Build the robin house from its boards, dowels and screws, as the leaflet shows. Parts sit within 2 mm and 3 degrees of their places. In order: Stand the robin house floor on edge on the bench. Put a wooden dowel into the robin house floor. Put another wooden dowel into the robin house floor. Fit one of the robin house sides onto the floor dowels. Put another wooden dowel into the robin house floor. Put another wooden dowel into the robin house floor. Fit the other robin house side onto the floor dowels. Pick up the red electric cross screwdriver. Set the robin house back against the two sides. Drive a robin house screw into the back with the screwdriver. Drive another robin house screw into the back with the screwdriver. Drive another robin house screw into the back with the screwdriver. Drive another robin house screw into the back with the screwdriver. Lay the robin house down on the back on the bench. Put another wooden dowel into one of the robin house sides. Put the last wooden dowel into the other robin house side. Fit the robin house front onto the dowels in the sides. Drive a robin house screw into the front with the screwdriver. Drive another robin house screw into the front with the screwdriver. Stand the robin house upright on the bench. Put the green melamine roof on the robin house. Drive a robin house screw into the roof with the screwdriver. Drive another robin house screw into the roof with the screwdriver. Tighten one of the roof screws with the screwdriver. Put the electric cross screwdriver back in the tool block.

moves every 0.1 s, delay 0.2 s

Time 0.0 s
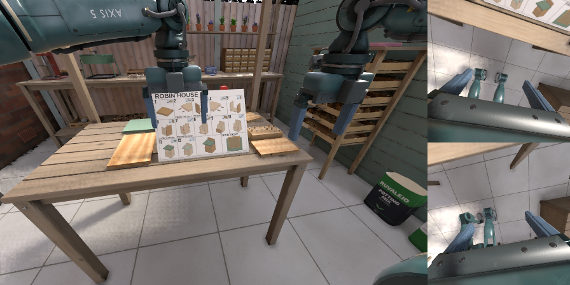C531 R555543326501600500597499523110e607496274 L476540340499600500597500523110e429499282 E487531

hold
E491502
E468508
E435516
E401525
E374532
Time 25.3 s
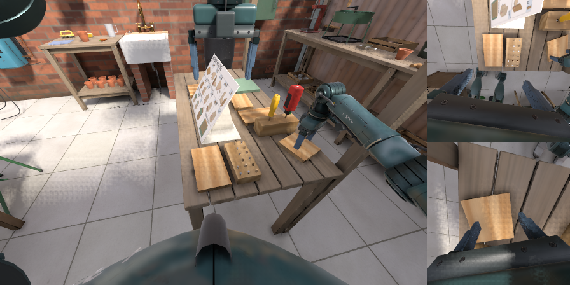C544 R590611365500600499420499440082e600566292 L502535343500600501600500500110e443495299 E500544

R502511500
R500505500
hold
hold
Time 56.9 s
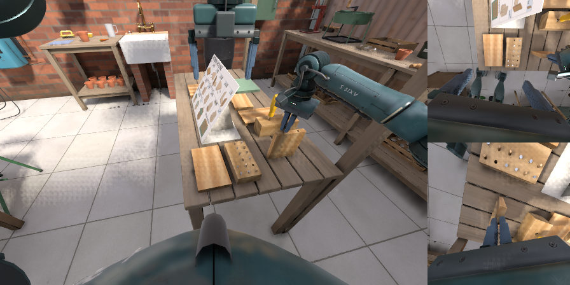C544 R560588358499600501429499570006e602547297 L503535343500600501600500500110e443495299 E500544

hold
R501505500
R500502499499500500510
hold
R500501500
hold
R500498500
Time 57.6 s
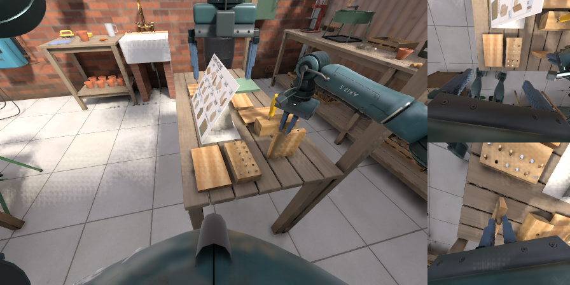C544 R560589358499600500429499570016e602547296 L502535343500600500600500500110e443495299 E500544

R500494500
R500490500
R499491500
R500495500
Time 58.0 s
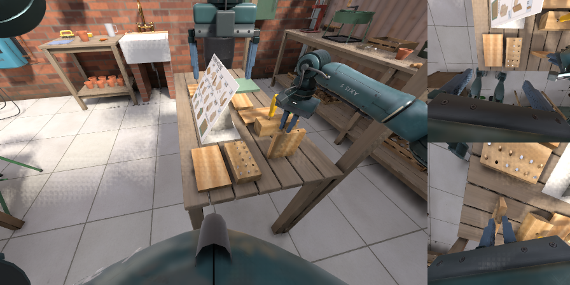C544 R560587358499600500429499570016e602547296 L502535343500600501600500500110e443495299 E500544

R500498500
hold
R500500500500500500484
hold
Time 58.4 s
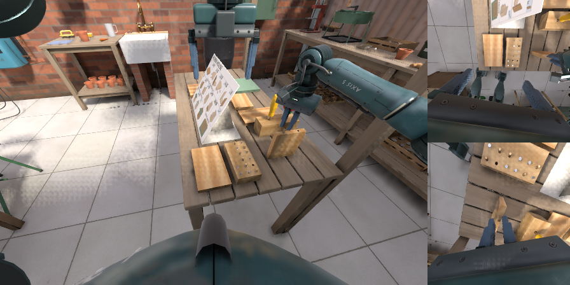C544 R560585358499600500429499570016e601546297 L502535343500600501600500500110e443495299 E500544

hold
hold
hold
hold
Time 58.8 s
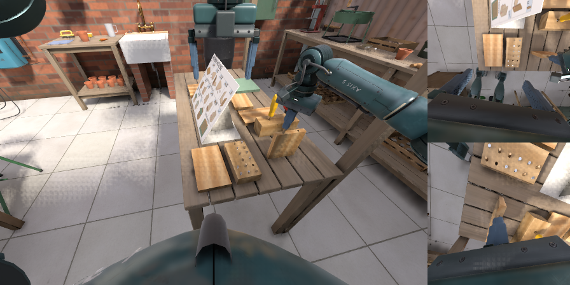C544 R560585358499600500429499570000e601546297 L502535343500600501600500500110e443495299 E500544

R500503500
R500508500
R500513500
R500517500
R500523500
